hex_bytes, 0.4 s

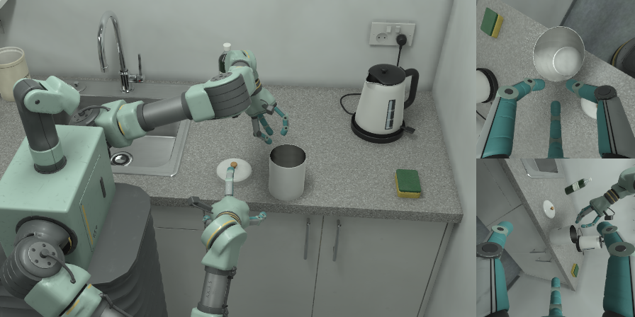R -27 1035 1012, 7 46 88, 83 -52 21, 142, tips 0 -80 147, 68 39 147, -68 39 147. L 87 1092 1346, 40 90 -17, -56 9 -83, 40, tips 0 28 147, 24 -14 147, -24 -14 146. Camera 2174, -1 66 75, 100 2 0

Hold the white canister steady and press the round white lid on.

7548E5B647AD60E52A00080080080080280C8028008008004F69B480271A551972B86800800800800800800800800800
